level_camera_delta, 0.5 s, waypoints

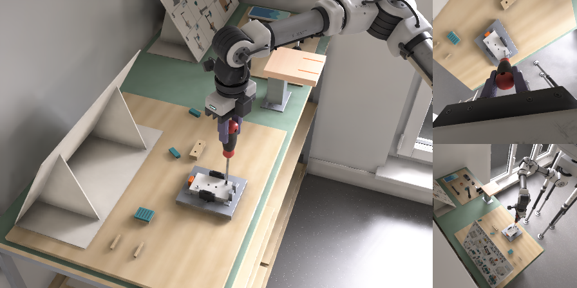R 26 773 832, -1 100 -1, 68 2 74, 31. Base. Camera 1841, 0 70 72, 100 0 0

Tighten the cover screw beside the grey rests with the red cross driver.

R494502499499629499491 B500500500
